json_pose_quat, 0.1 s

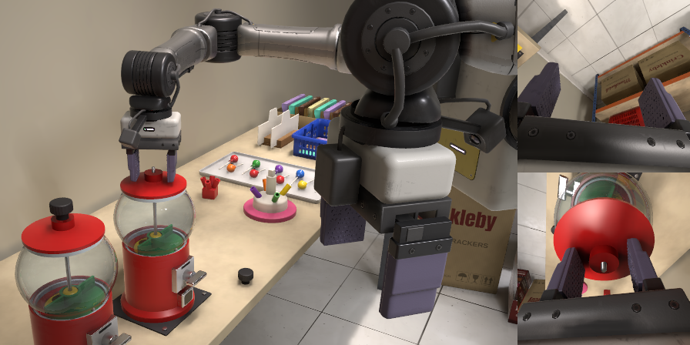R 518 -192 273, 0 0 -100, 96 -27 0, 52. L 423 398 426, 0 0 -100, 0 100 0, 94. Base. Camera 628 731 649, -29 -88 -38, -95 30 4
{"right": {"position": [0.518, -0.192, 0.273], "rotation": [0.000, -0.797, -0.604, -0.001], "gripper": 0.052}, "left": {"position": [0.423, 0.398, 0.426], "rotation": [0.000, 0.000, 1.000, 0.000], "gripper": 0.094}, "base": [0.000, 0.000, 0.000]}

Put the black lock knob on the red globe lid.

{"right": {"position": [0.515, -0.193, 0.289], "rotation": [0.001, -0.795, -0.607, -0.003]}}
